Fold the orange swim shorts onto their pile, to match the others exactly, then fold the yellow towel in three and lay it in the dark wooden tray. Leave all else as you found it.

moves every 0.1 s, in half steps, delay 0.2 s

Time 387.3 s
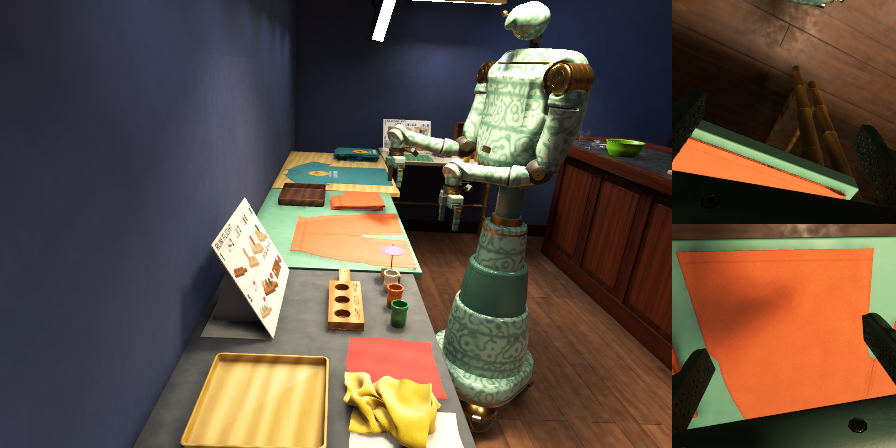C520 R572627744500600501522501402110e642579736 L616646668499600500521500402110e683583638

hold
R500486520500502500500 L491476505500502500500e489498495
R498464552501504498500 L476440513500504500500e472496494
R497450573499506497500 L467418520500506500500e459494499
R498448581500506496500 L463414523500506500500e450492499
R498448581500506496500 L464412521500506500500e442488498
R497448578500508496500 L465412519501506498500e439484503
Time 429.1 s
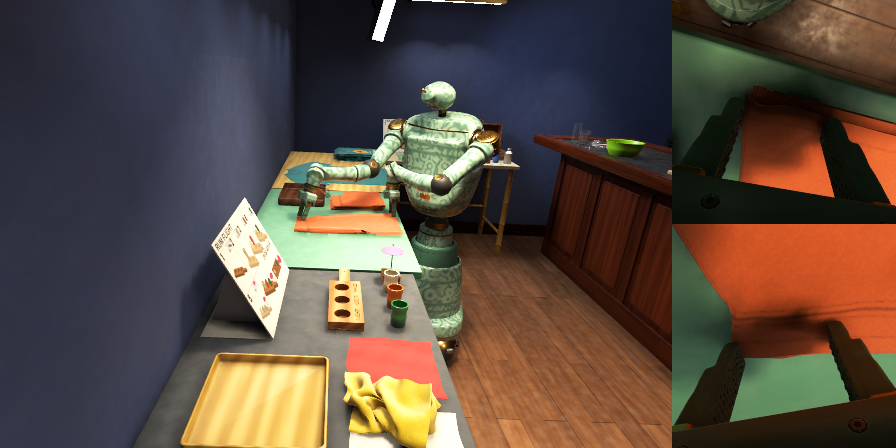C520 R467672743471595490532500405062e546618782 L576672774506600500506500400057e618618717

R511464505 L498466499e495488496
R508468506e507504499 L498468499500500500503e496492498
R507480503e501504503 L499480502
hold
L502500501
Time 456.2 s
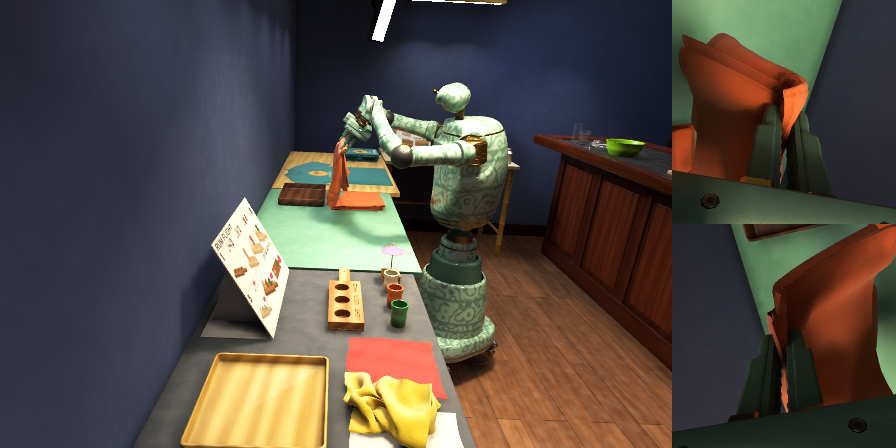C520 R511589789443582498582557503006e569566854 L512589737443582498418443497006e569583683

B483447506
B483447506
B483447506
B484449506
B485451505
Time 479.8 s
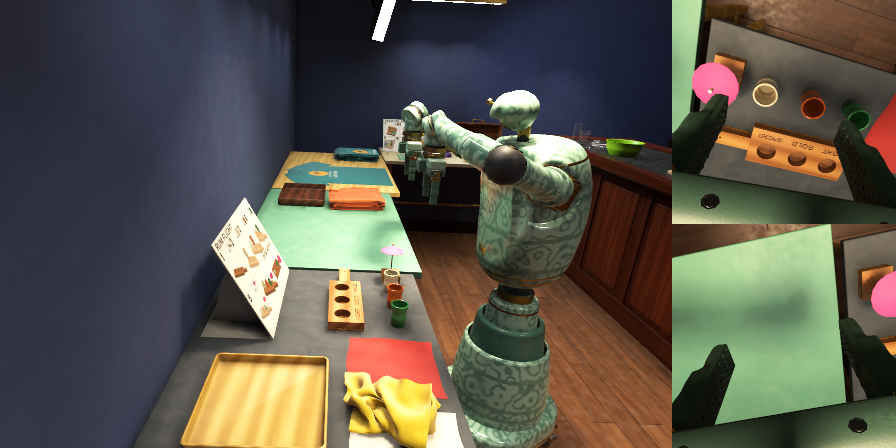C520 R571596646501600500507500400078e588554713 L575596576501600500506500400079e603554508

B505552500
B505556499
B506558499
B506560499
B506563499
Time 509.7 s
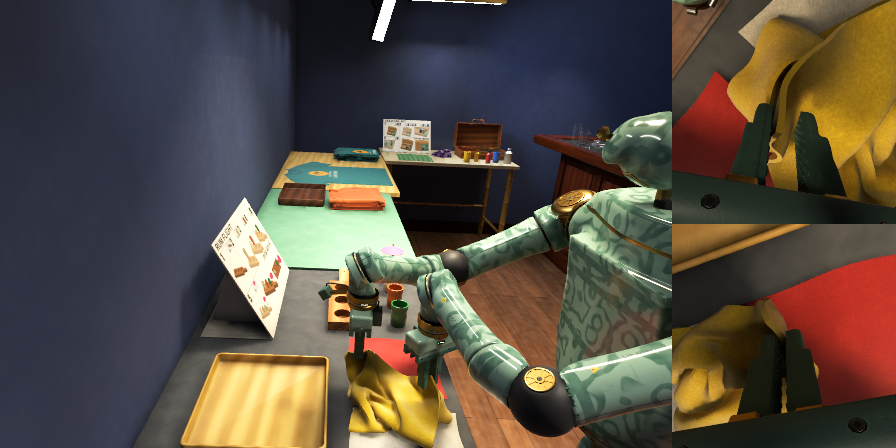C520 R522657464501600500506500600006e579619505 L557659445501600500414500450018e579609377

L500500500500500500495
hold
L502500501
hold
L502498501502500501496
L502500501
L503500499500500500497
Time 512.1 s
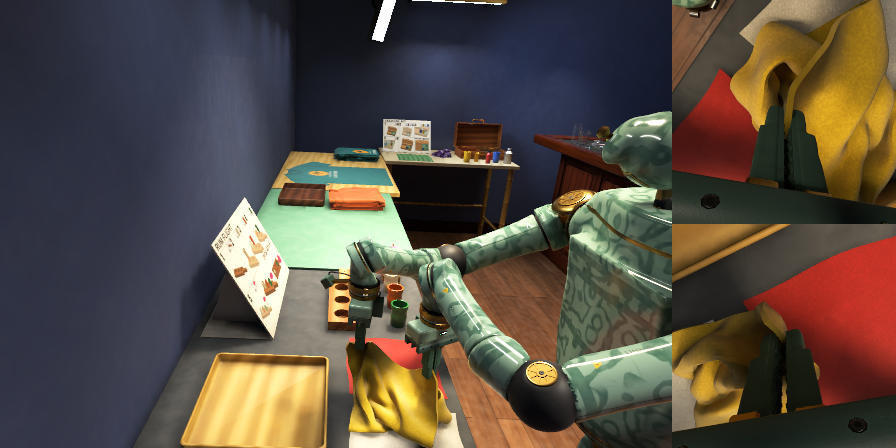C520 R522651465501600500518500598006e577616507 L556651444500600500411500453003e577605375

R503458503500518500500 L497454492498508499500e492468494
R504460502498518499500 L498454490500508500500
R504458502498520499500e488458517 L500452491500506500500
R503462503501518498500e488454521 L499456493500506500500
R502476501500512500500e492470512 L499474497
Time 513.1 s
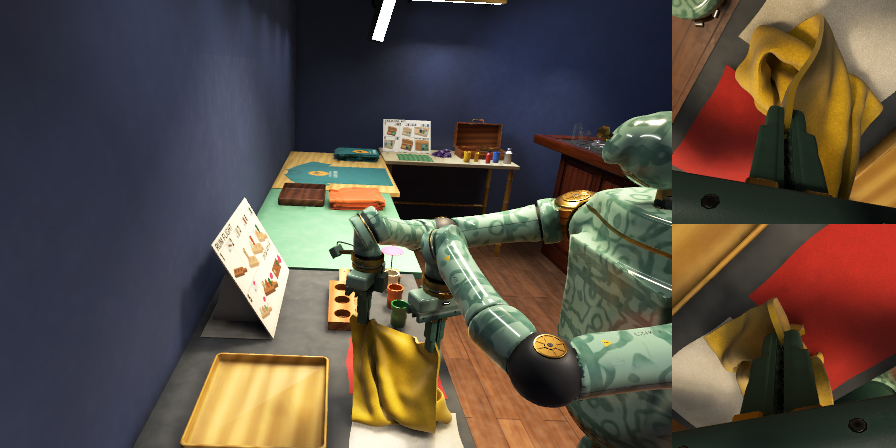C520 R523636466501600500542500591003e572601514 L555634441500600500407500462003e574592372

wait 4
R502494501500502500500 L501494498500502500500
R505476502497512503500 L495476491503506503500
R511454505494522504500 L491456485503510508500
R516444507493526506500 L490448482504512511500
R517442506493528506500 L490446482504512511500
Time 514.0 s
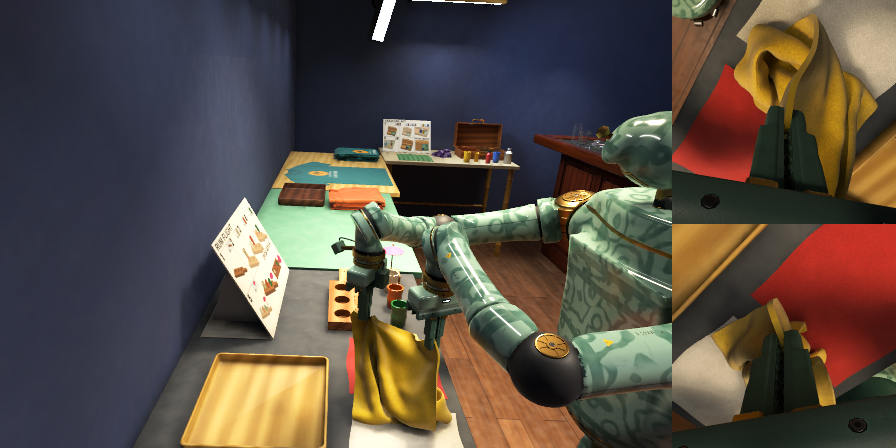C520 R524633466499600499547502588003e572599516 L554631440498600501406499465003e574592371

R515444505491528505500 L489446482504512511500
R515444507491528505500 L489446482504512511500e501480478
R514444508491528505500 L489448480504512511500e501484478
R515444507494528504500 L489448482504512511500e502480481
R515444507494528504500 L489446482504512511500e503478479
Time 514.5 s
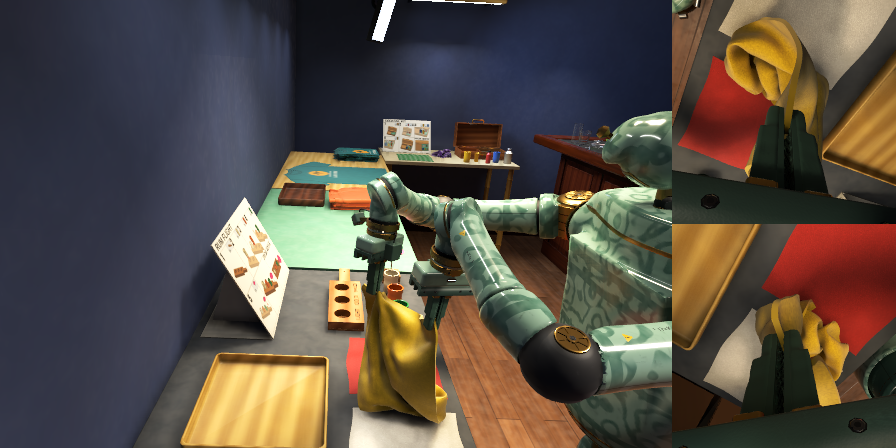C520 R528618468492599493568511573003e573590525 L551617435489599506404490475003e574584365

R515442507493528506500 L489446482503512512500
R515444505494528508500 L490446484505510513500
R514444504496528509500 L491444487506510511500
R514444502496526509500 L490446489507512510500
R514444502496526509500 L488444488506512511500
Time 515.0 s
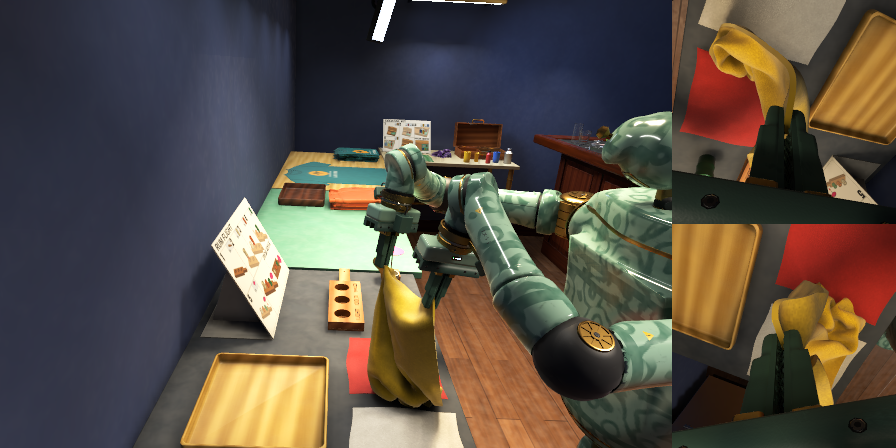C520 R531603469484598490583519552003e575579531 L548602430479597512403481484003e575578359

R514444502496528509500 L488446488504510511500e503482493
R514444502496528509500 L490444489504510511500e503486493
R515444505496528509500 L490444489506510511500e502484495
R515444505496528509500 L491446487506510511500e503484493
R514442502496528509500 L491444487506512511500e503484493
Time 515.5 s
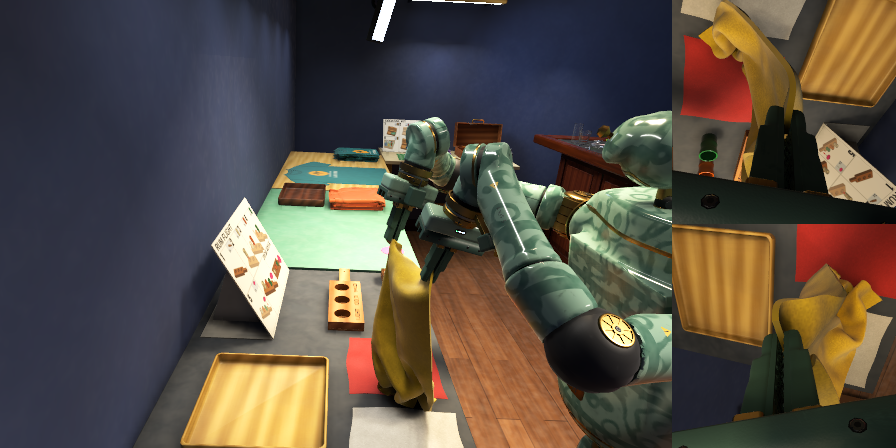C520 R535588470473596492592528529003e578566534 L545587427472594520404472493003e576573356

R514442502498526510500 L490444489505512513500e503484493
R507440503498518510500 L488442492503508512500e502478501
R499436502499510511500 L486436496503504512500e503476503
R497434501499506513500 L487436499505502513500e502470510
R497434501500504515500 L488436497504502515500e503472508
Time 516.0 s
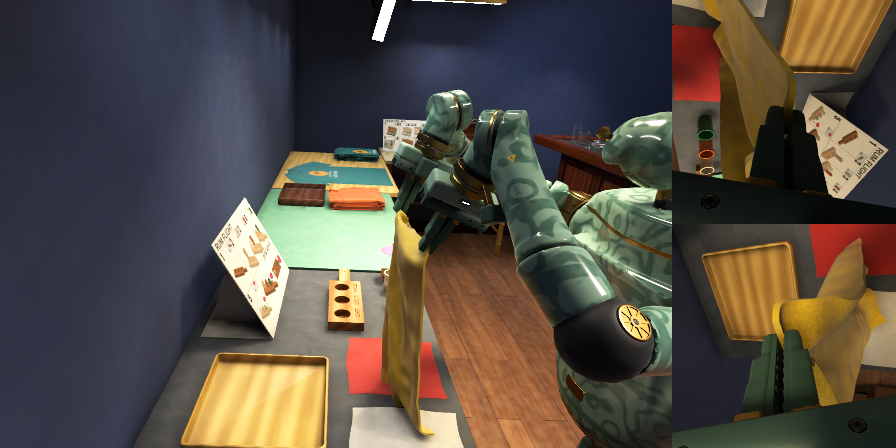C520 R537572471463593497592537508003e582553534 L542572424464589527407463500003e577568355

R497436501500504515500 L488436497504502515500e503474508
R497436503499506513500 L486434498504502515500e502472514
R497434503499506513500 L486436498505502513500e502474514
R497434501500504515500 L488436497505502513500e502476514
R497436501500504515500 L488436497504502515500
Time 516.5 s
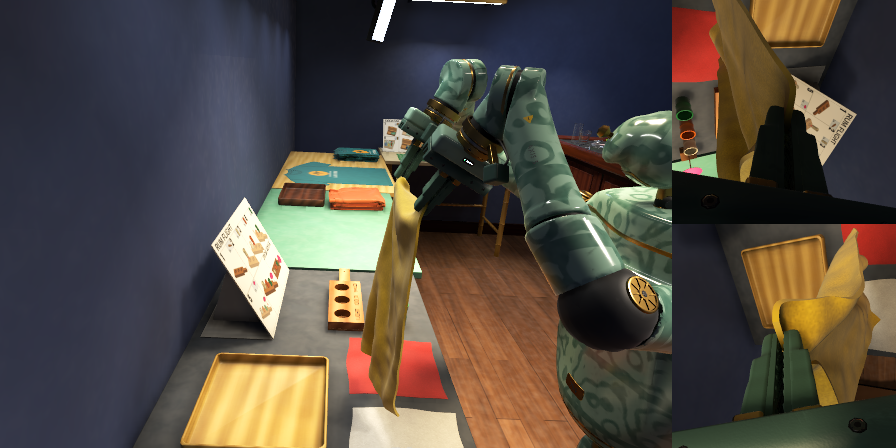C520 R536556471453588498588547504003e585544531 L538556424455584530412452500003e577561357

R497438501500504513500 L488438497504500515500
R499462502 L492462498
R500486500498502504500
hold
hold
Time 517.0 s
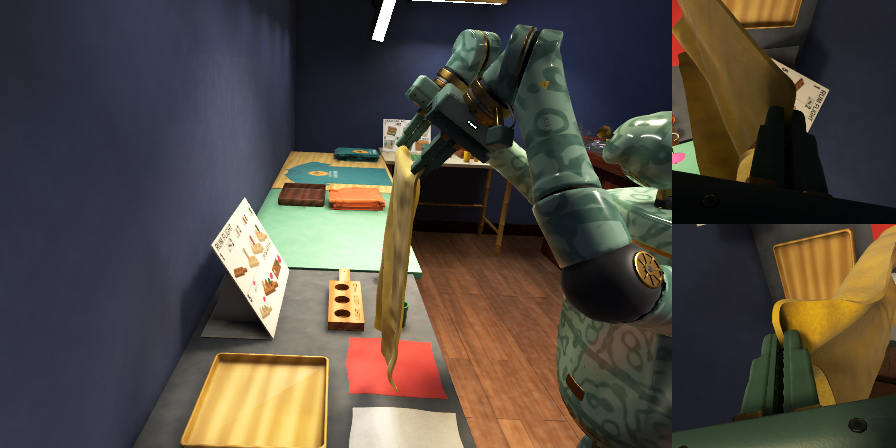C520 R535541472444583500583556501003e588536528 L535541423447578534417443499003e578554361

L503498499
hold
hold
hold
hold
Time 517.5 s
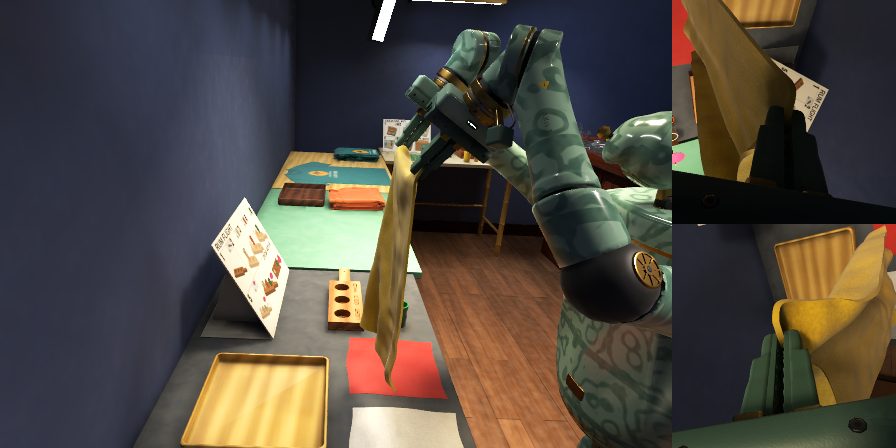C520 R535541472444583499583556500003e587536528 L535541423447577534418443499003e578554361

hold
hold
hold
hold
hold
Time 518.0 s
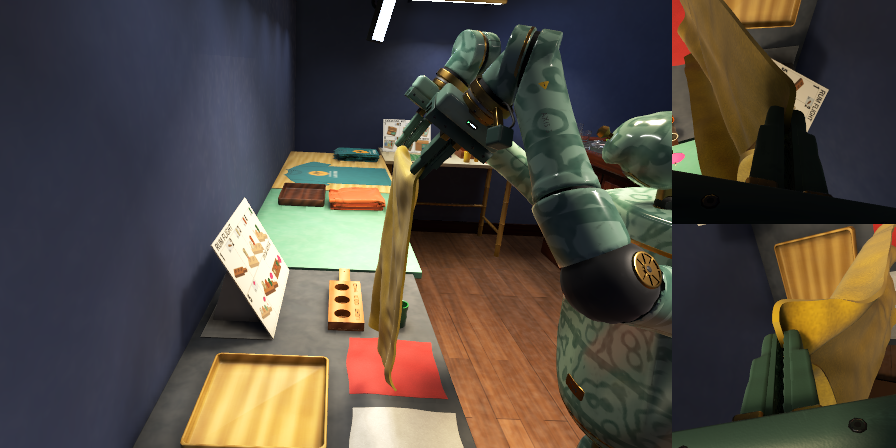C520 R535541472444583499583556500003e587536528 L535541423447577534418443499003e578554361

hold
hold
hold
hold
hold
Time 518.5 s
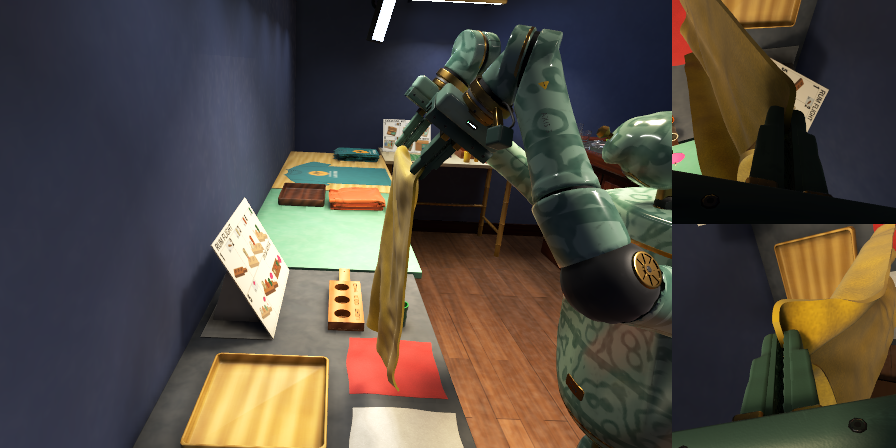C520 R535541472444583499583556500003e587536528 L535541423447577534418443499003e578554361

hold
hold
hold
hold
hold
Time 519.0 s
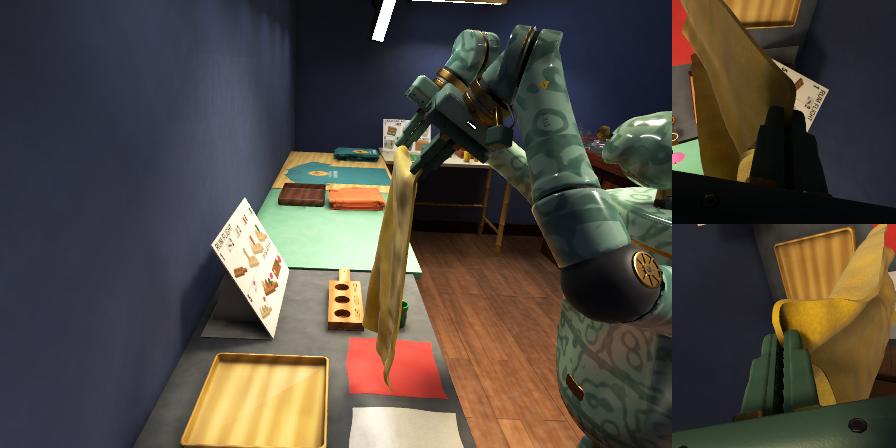C520 R535541472444583499583556500003e587536528 L535541423447577534418443499003e578554361

hold
hold
hold
hold
hold
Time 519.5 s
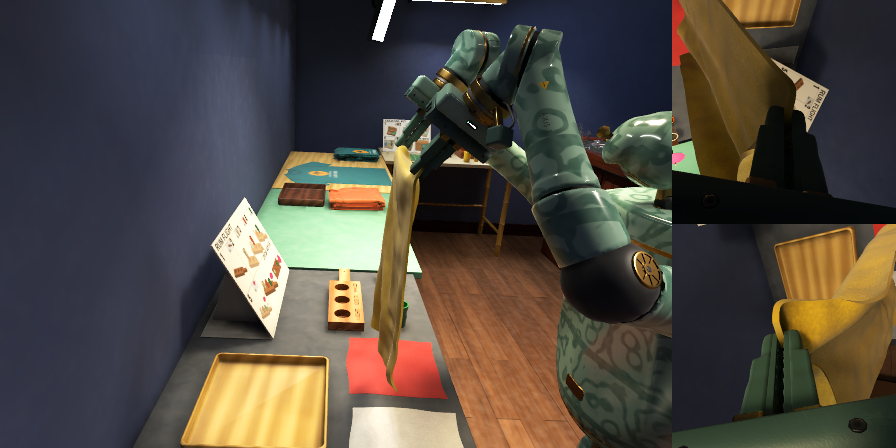C520 R535541472444583499583556500003e587536528 L535541423447577534418443499003e578554361

hold
hold
hold
hold
hold
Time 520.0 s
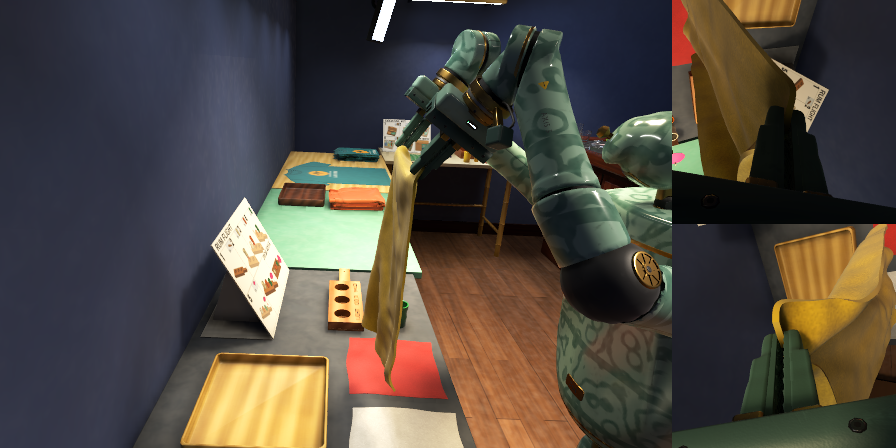C520 R535541472444583499583556500003e587536528 L535541423447577534418443499003e578554361

hold
hold
hold
hold
hold
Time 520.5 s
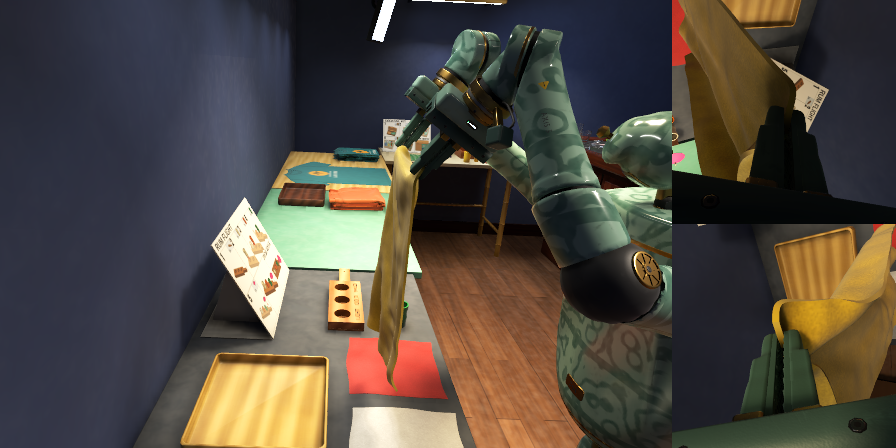C520 R535541472444583499583556500003e587536528 L535541423447577534418443499003e578554361

hold
hold
hold
hold
R500498500 L500496500
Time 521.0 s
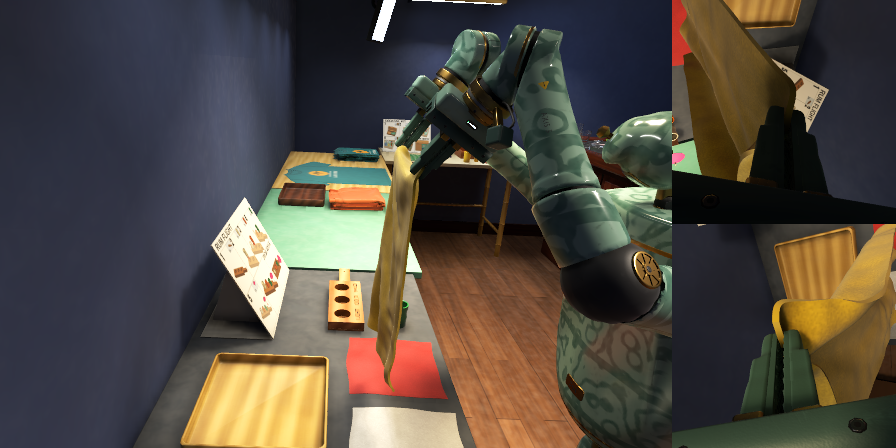C520 R535541472444583499583556500003e587536528 L535541423447577534418443499003e578554361

R488488501501500503500 L489488499500500504500
R477478503500500504500 L477480498
R472476503499500506500 L470476497500500504500
R470476504501500507500 L470474497499500506500
R471474502501500507500e485506475 L471476500499500506500
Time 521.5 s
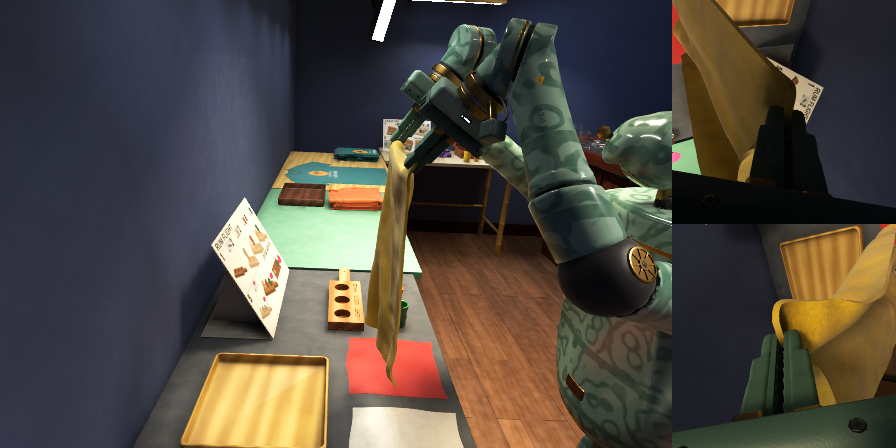C520 R531538472442582499582558500003e587536526 L531538423446577534418442500003e578554362

R475474502499500506500 L472478498499500506500
R484486501 L483486499
hold
L503496499
hold
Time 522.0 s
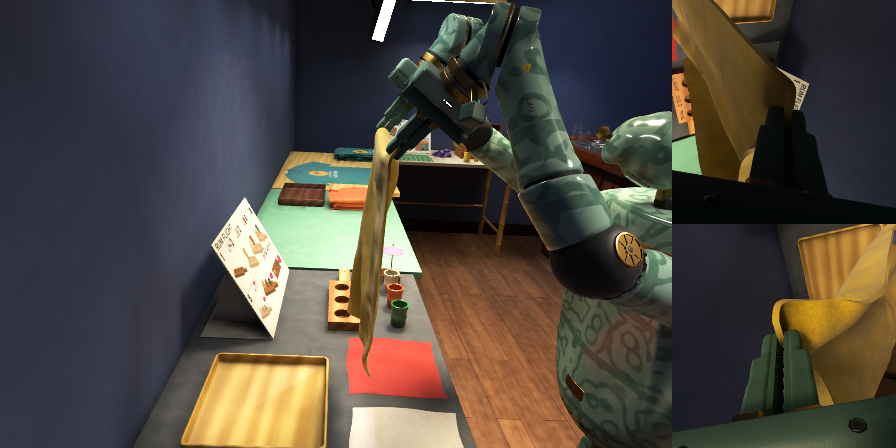C520 R525533473440580499580560501003e584537521 L525533423443575534420440500003e578551368

hold
R500498500
hold
hold
hold
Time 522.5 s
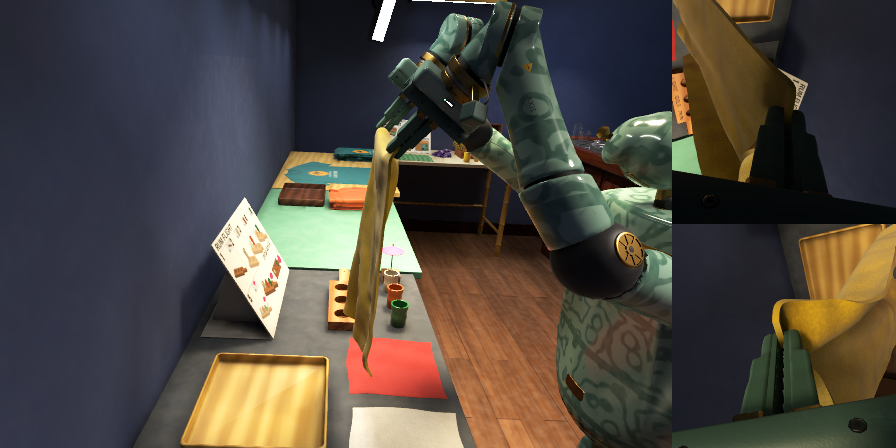C520 R524533473439580499580561501003e584537521 L525533422443575534421439500003e578551368

B500497500
B500493500
B500490500
B500486500
B500483500
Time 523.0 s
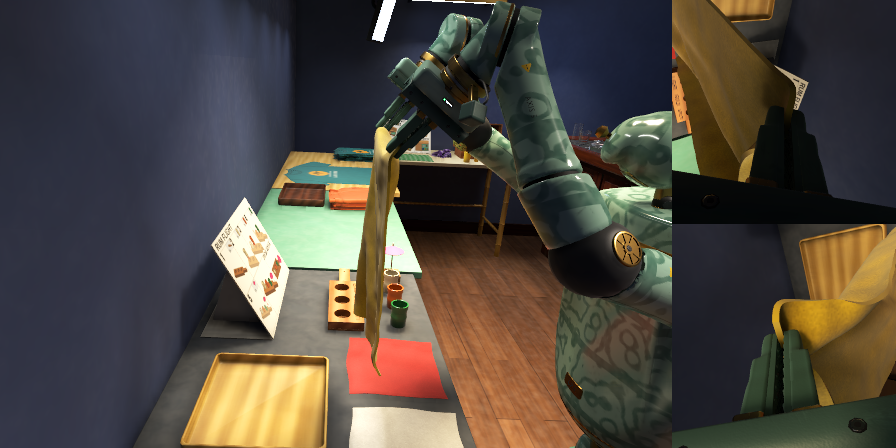C520 R524533474439580499580561501003e584537523 L525533424443575534421439500003e578551370

B500480499
B500477499
B501473500
B501470500
B500467499
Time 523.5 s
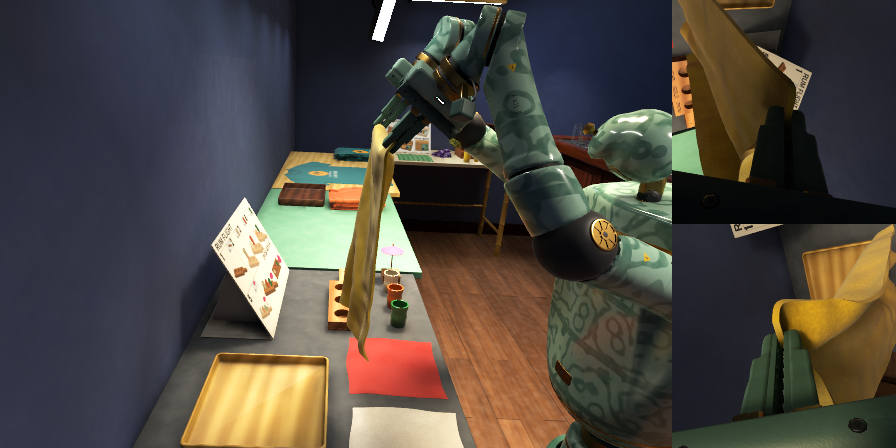C520 R524533484439580500580561500003e584537532 L524533434443575534421439500003e578551380

B500464499
B500462499
B500459499
B501456499
B501454499
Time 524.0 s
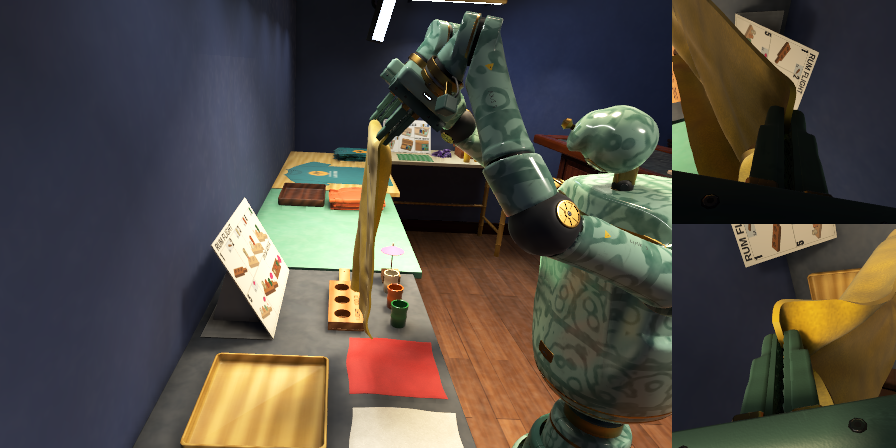C520 R523533503439579500579561500003e583537551 L523533453443575534421439500003e577551398

B500452499
B500449499
B500447499
B501445499
B501444499
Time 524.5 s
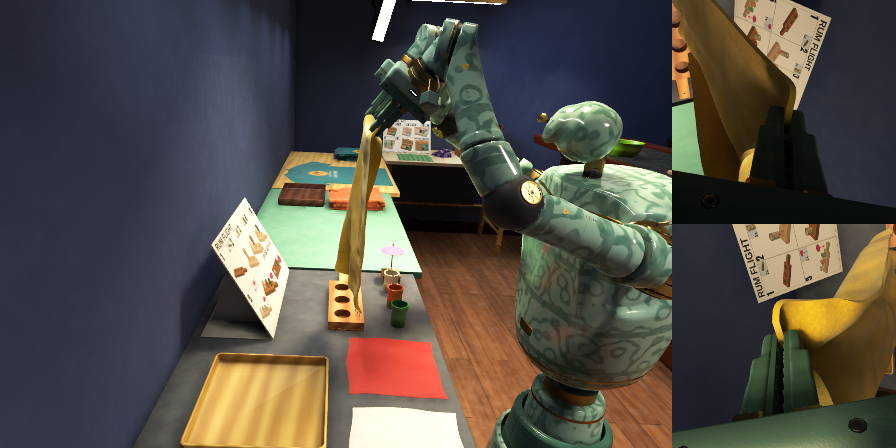C520 R522533532439579500579561500003e582537577 L522533481443575534421439501003e575551424

B500442499
B500440499
B501439499
B501438499
B500438499
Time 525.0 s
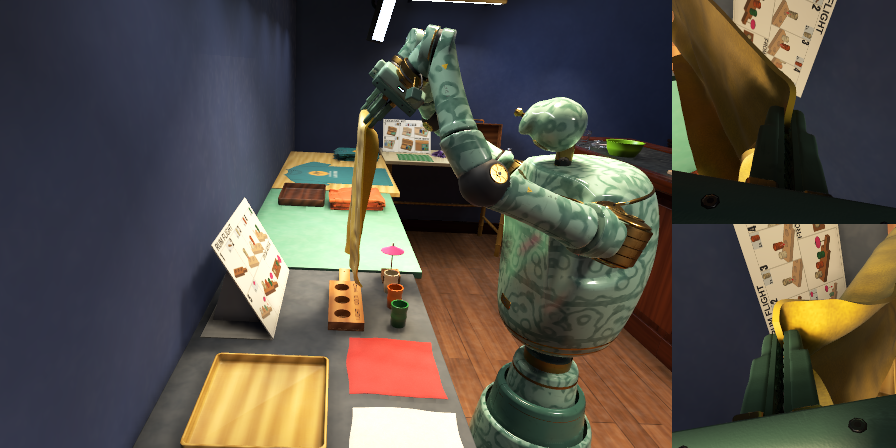C520 R521533564439579500579561500003e581537608 L521533514443575535421439501003e573551455

B500436499
B501436499
B501436499
B500435499
B500436499
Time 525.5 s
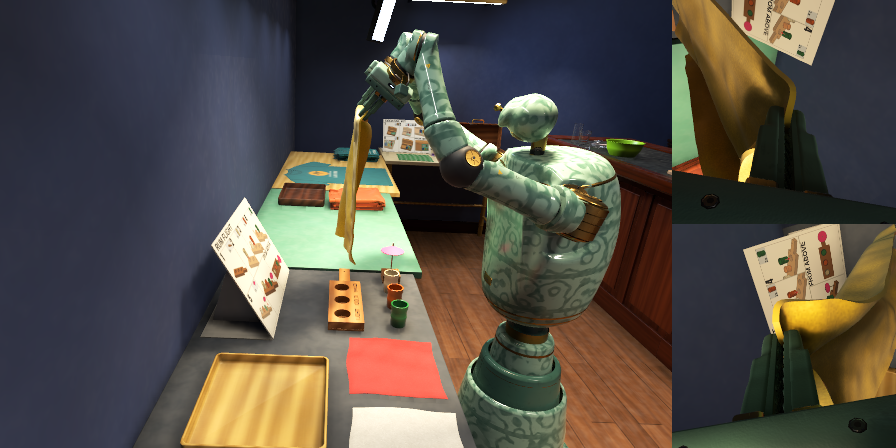C520 R519533599439579500579561499003e580537643 L519533549443575535421439501003e572551490

B501436498
B501436498
B500436499
B500437499
B501438499
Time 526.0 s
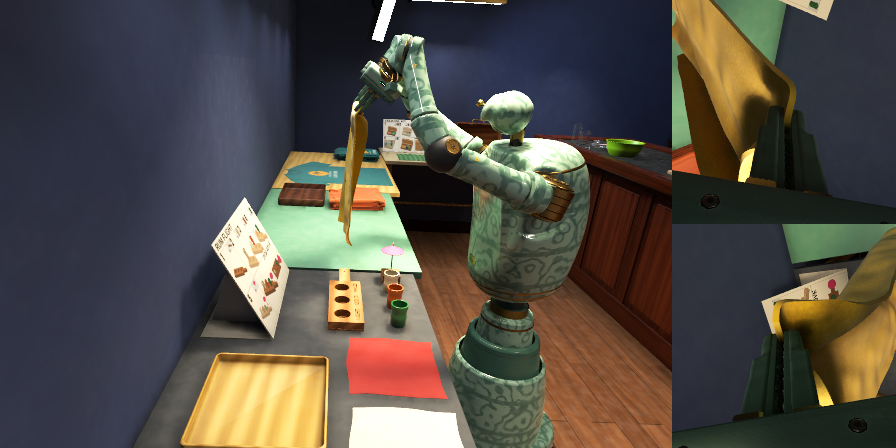C520 R518533635439580501580561499003e579537679 L517533585444575535421439502003e570551526

B501439499
B500441499
B500443499
B500444499
B500446499
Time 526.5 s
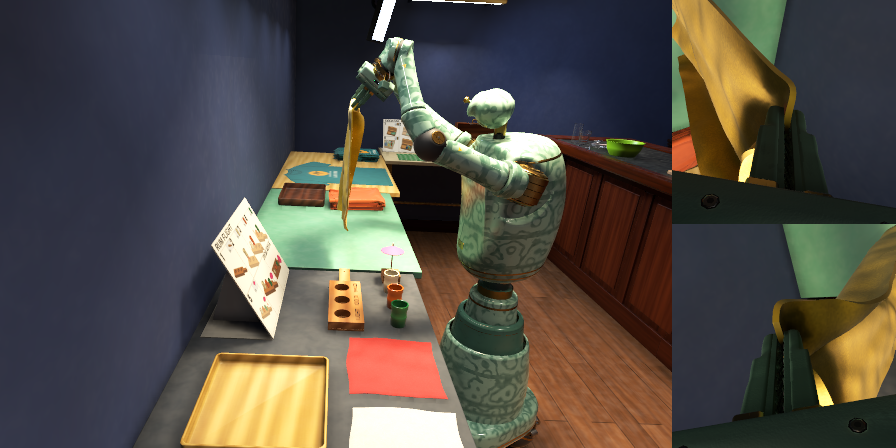C520 R517533669439580501580561499003e578537712 L516533618444575535421439502003e569551560

B501447499
B501449499
B500452499
B500454499
B500456499
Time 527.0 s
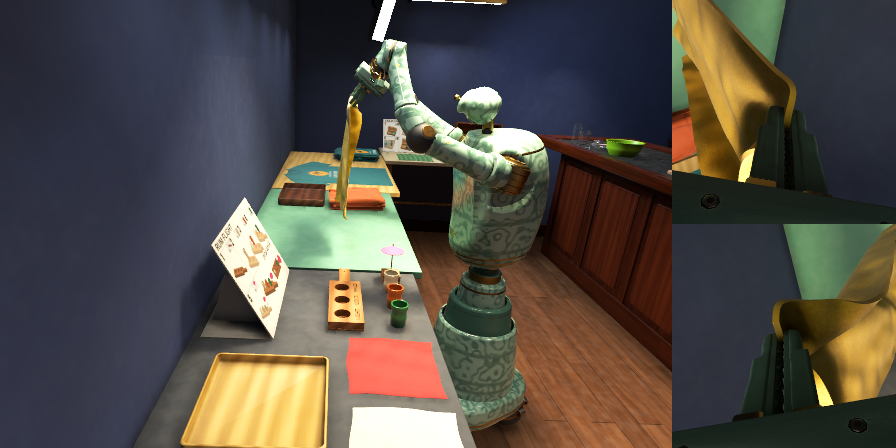C520 R516533698439580501580561498003e577537742 L515533648444575535421439502003e567551589

B500459499
B501462499
B501464499
B500467500
B500471500
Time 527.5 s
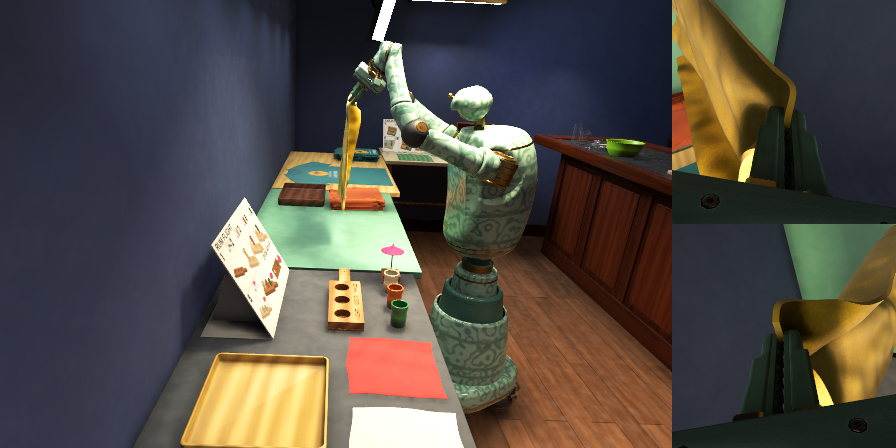C520 R516533721439579501579561498003e577537766 L515533671444575536421439503003e567551613

B500474499
B500477499
B500480500
B500483500
B500486500
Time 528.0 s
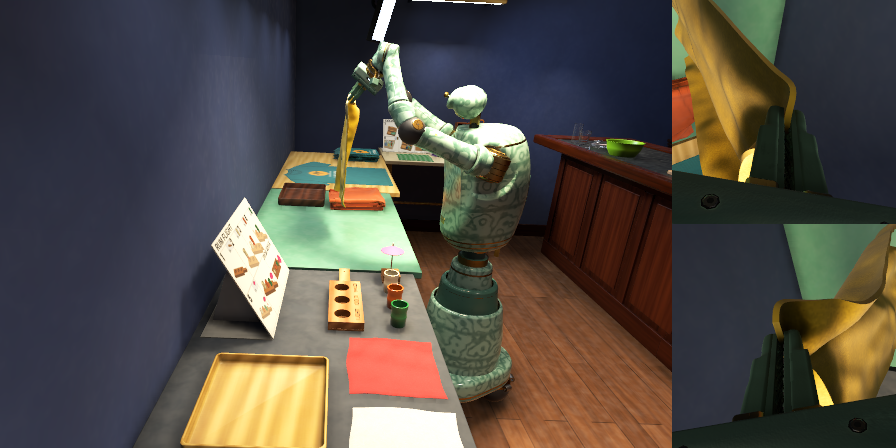C520 R516533736439580501579561498003e577537781 L515533686444575536421439503003e566551629

B500490500
B500494500
B500497500
hold
R503498499
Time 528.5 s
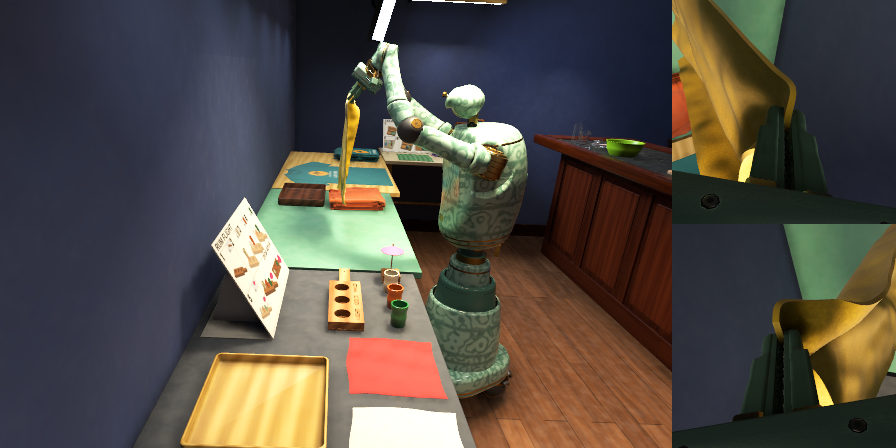C520 R516533742439580501579561498003e577537788 L515533692444575536421439503003e566551635

hold
hold
hold
hold
hold
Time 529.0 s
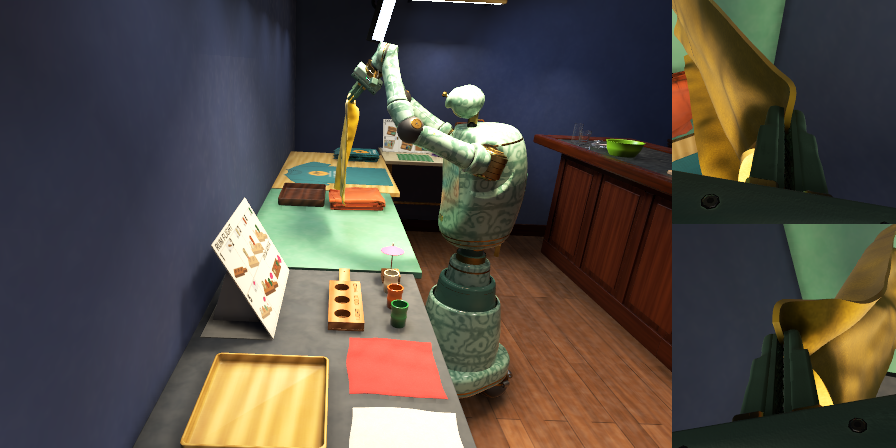C520 R516533742439580501579561498003e577537788 L515533692444575536421439503003e566551636

hold
hold
hold
hold
hold
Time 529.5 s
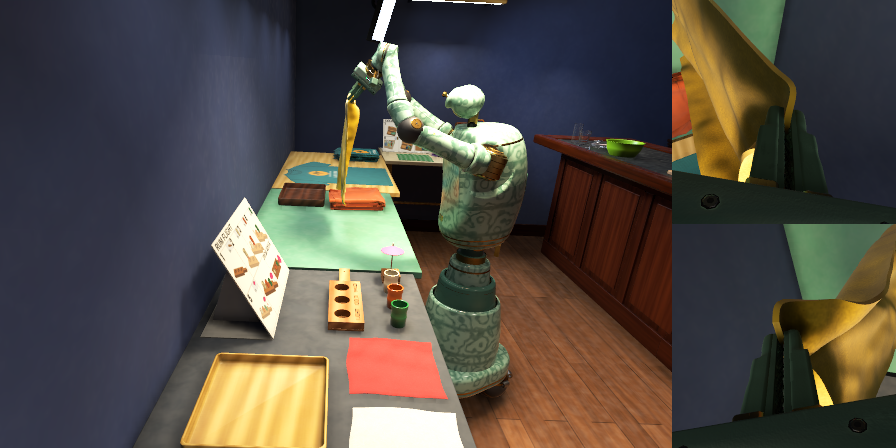C520 R516533742439579501579561498003e577537788 L515533692444575536421439503003e566551636

hold
hold
hold
hold
hold
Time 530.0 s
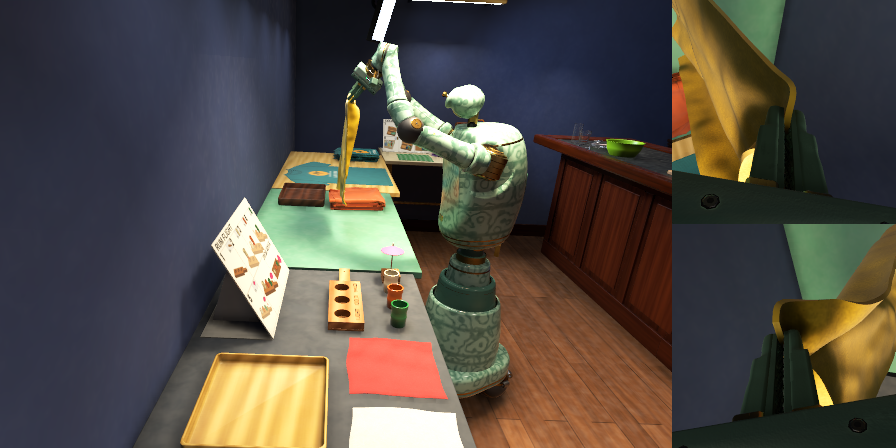C520 R516533742439580501579561498003e577537788 L515533692444575536421439503003e566551636

hold
hold
hold
hold
hold
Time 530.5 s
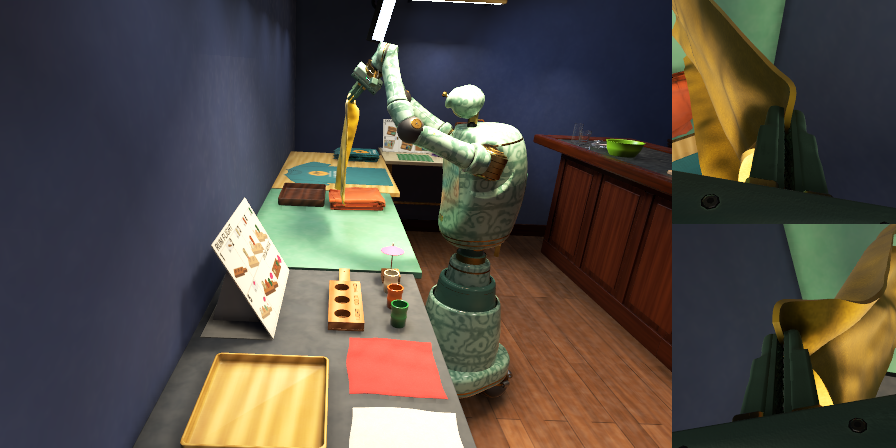C520 R516533742439580501579561498003e577537788 L515533692444575536421439503003e566551636

hold
hold
hold
hold
hold
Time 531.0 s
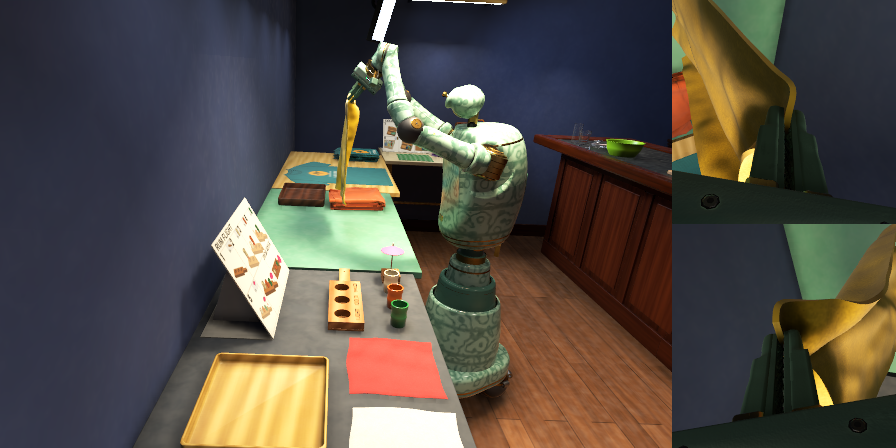C520 R516533742439580501579561498003e577537788 L515533692444575536421439503003e566551636

hold
hold
R498500499 L498500499
R478512501500500504500 L478512499500500504500
R453522501500498509500 L456522500500498509500
R440530501499498511500 L445530501499498511500
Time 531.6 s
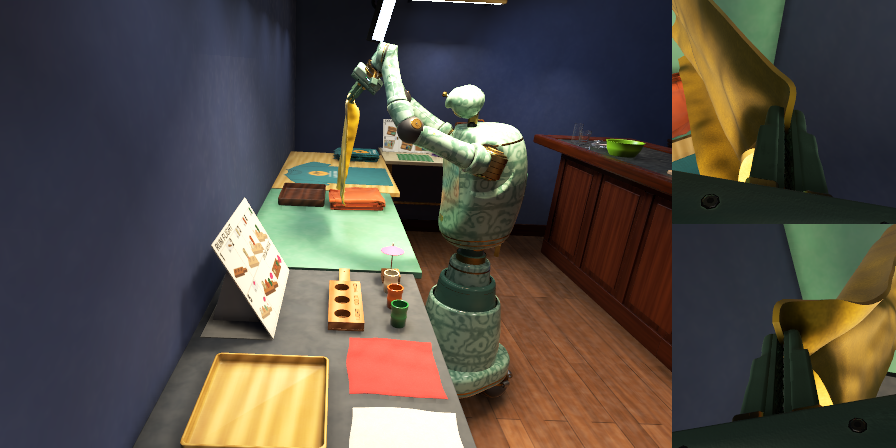C520 R515534742439579501579561498003e577537788 L514533691444574536421439503003e566551636

R439530503501500512500 L445528501499498511500
R444526503501500512500 L448528498499498511500
R447524500501498512500 L448526498501498512500
R445526501501498512500 L445528499501498512500
R442528502499498511500 L445528499499498511500
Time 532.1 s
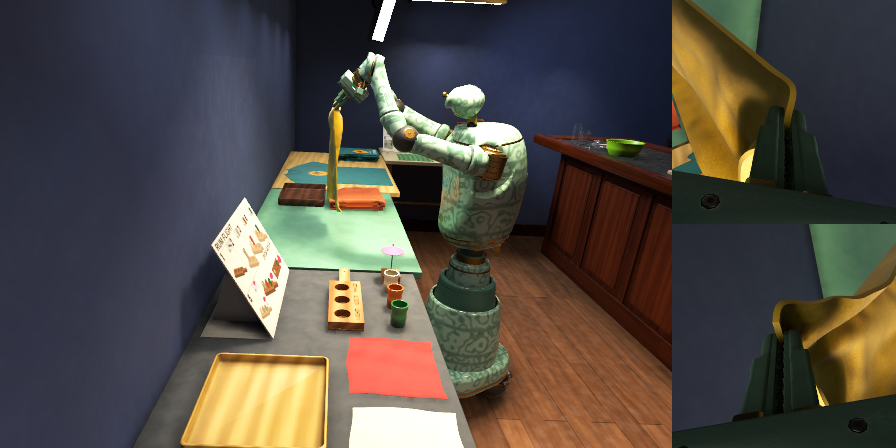C520 R500541742433574501574567499003e570547785 L499541691437570535426433502003e563560639

R442526502499498511500 L447526500499498511500
R447526500500498513500 L450526499501498512500
R452532500500500513500 L452532498501500512500
R455538502499500511500 L457538498499500511500
R457540502500500509500 L459542499499500511500
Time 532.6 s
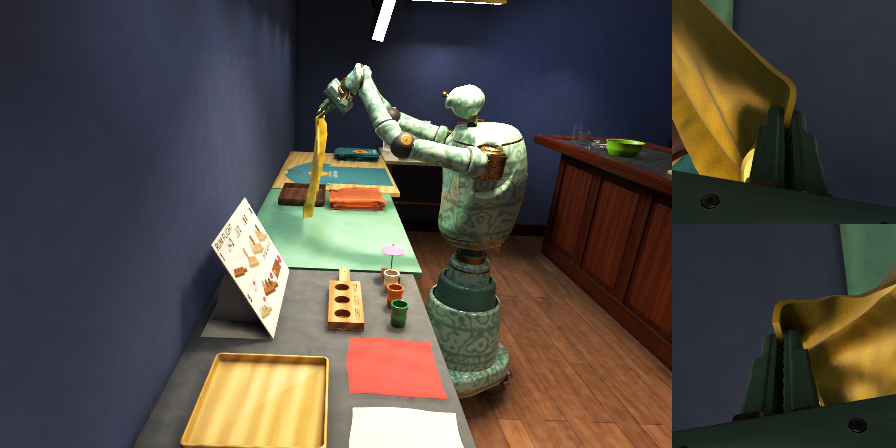C520 R484550742426568500568574500003e566556782 L484549691431564534432426501003e562566642

R460540501500500509500 L459542499500500509500
R461540500499500511500 L460542497500500509500
R460540501499500511500 L460542497500500509500
R459542503500500509500 L460540497500500509500
R466542502500500509500 L468542498500500509500
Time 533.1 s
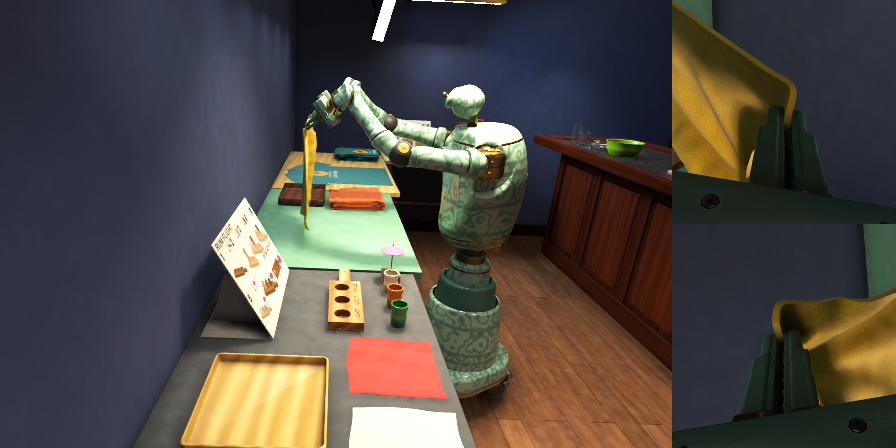C520 R473561742422562500562578500003e563565781 L472561691426558534438421501003e561573641

R500540500500500504500 L501540498500500504500
R536540499501500498500 L536540499501498498500
R553540500501500494500 L553538500501500494500
R555538501500500491500 L555536501500500491500
R553532500499500488500 L554530498500500491500
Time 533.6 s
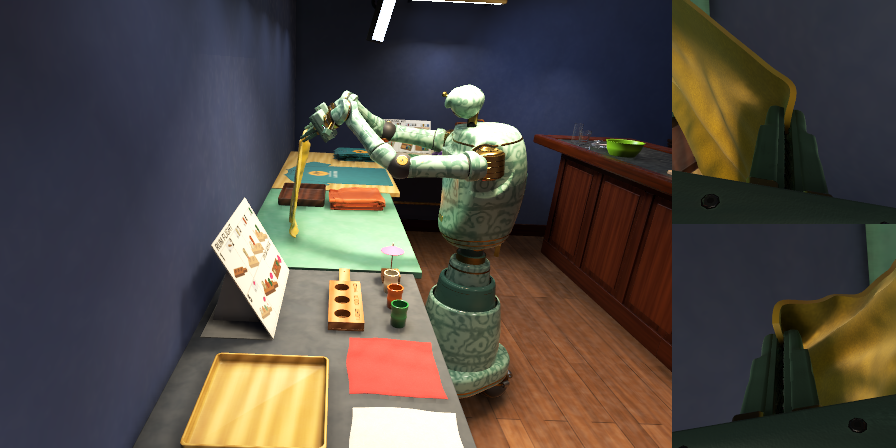C520 R472573743420560500560580500003e563573785 L472573690424556534440420500003e561583639

R553524500499500488500 L554522498501500489500
R555518499500500487500 L554518498500500487500
R555516499500500487500 L555516501500500487500
R555518501500500487500 L555516501500500487500
R555518501500500487500 L553518500500500487500
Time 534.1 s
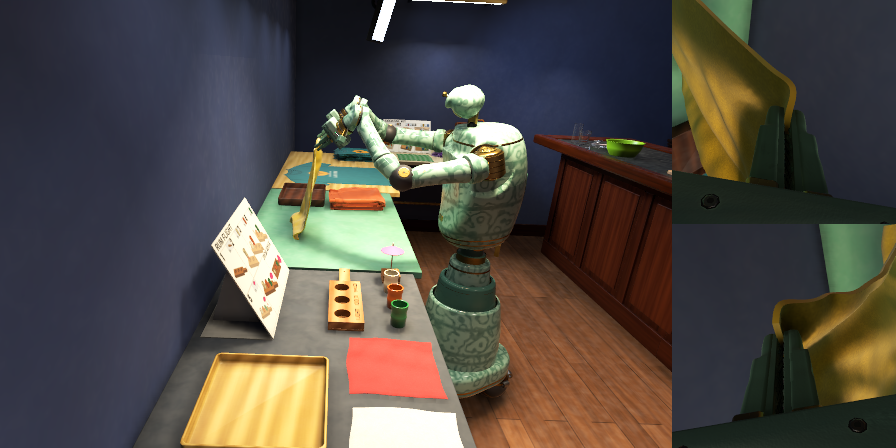C520 R486580743426567499567574500003e566578793 L486580690430563534434425500003e563593633

R555518501500500485500 L554518498500500487500
R555518501500500485500 L555518499500500487500
R557526500500500485500 L557526500499500484500
R559534501500500485500 L557534500499502484500e507516484
R560540499500500485500 L559538501499502484500e508518482
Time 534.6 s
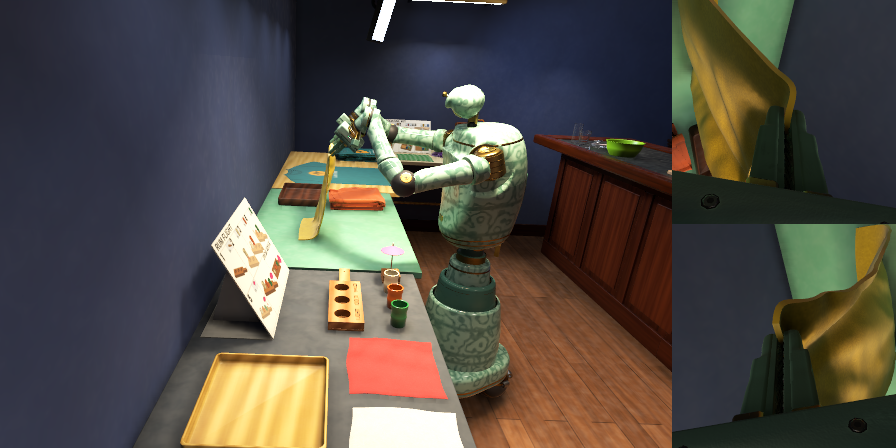C520 R500586743433575499575567500003e569578799 L500585690437570534426433500003e564596628

R560540499500502485500 L560538499500500485500e508514477
R560538499501502483500 L560538499500500485500e509510476
R559538501499500482500 L560538499499500482500e509508476
R561538501499500482500 L560538499499500482500e508506477
R556536502500500485500 L555536499499500484500e508506477
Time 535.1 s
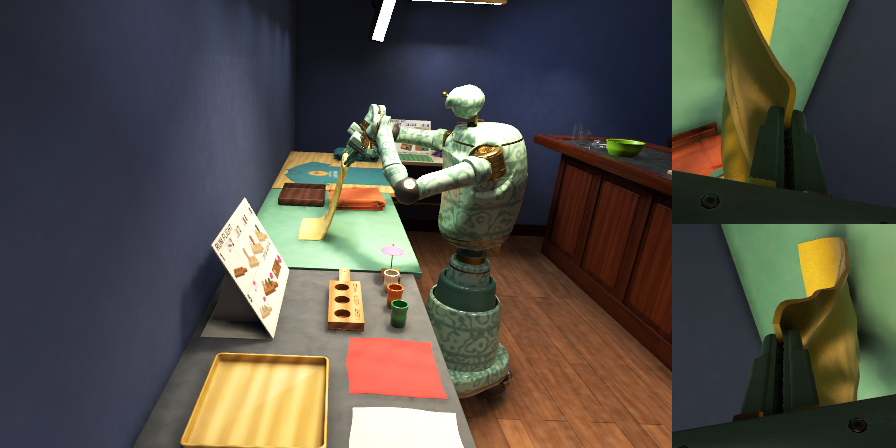C520 R516596743443582500582557500003e572578805 L516596690447577534418443500003e567601622

R535522501 L536522499
R513506500500500496500
L503500499
hold
R502498501501500498500
